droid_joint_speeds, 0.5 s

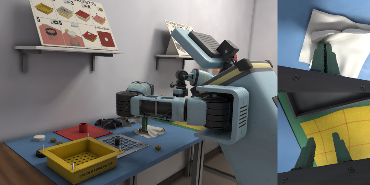R joints 131 50 -88 97 -84 98 -133, 543 -285 103, -1 -1 -100, 0 -100 1, 34. L joints 122 22 -86 91 88 -93 73, 538 73 33, 0 0 -100, 7 -100 0, 2. Torso joints 303. Base. Camera -237 998 410, 66 -74 -15, -74 -67 4

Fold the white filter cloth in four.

[0.00, 0.00, 0.00, 0.00, 0.00, 0.00, 0.00, 0.69, -0.03, 0.00, -0.02, 0.00, -0.04, 0.02, 0.00, 1.00, 0.000, 0.000, 0.000, 0.000]
